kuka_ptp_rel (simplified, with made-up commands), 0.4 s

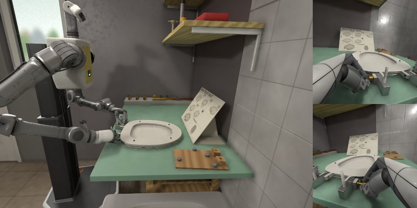R joints -48 38 -21 124 -5 0 65, 271 -259 806, 32 63 -71, 95 -20 26, 0, tips 17 41 133, 17 63 135, 7 49 67, -11 46 60. L joints -25 19 -51 121 -11 -25 53, 317 -29 804, 11 -71 -70, -96 11 -26, 0, tips 17 -42 133, 18 -55 136, 7 -47 74, -11 -44 65. Torso joints 780. Base. Camera 329 -1107 1281, 20 93 -30, 98 -21 2

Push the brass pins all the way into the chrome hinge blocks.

R: PTP_REL {A1 0.64, A2 -1.33, A3 -1.13, A4 0.77, A5 -0.79, A6 -1.88, A7 -0.54}
R: SET_thumb({thumb_x 0.0, thumb_y 0.9, thumb_z -1.1})
R: SET_index({index_x 0.1, index_y -1.1, index_z -1.0})
L: PTP_REL {A1 -0.24, A2 -0.83, A3 -0.33, A4 -0.31, A5 -0.52, A6 -0.18, A7 -0.26}
